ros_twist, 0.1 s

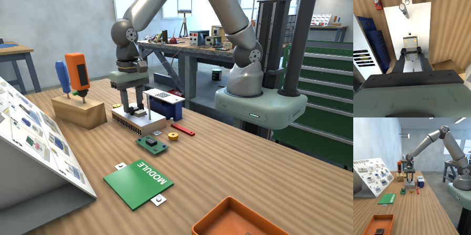R 529 -112 53, 0 0 -100, 100 -1 0, 40. Base. Camera 875 474 321, -61 -67 -42, -73 68 -2

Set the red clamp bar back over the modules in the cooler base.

twist: {linear: {x: 0.000, y: 0.000, z: 0.141}, angular: {x: 0.00, y: 0.00, z: 0.00}}
gripper: {position: 0.040}
cmd_vel: {linear: {x: 0.000, y: 0.000}, angular: {z: 0.00}}
